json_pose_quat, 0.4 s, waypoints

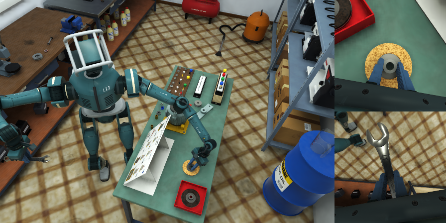R 430 -346 1101, 0 0 -100, 98 -20 0, 17. L 473 513 786, 11 -48 -87, -97 -24 0, 29. Base. Camera 1131 150 2150, -63 17 -76, 22 98 4
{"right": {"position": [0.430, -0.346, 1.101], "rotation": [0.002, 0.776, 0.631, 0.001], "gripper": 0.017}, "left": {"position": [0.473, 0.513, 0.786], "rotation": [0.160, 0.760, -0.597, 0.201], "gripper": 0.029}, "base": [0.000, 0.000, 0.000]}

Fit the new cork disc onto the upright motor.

{"right": {"gripper": 0.000}, "left": {"position": [0.473, 0.513, 0.796], "rotation": [0.159, 0.761, -0.595, 0.201], "gripper": 0.000}}
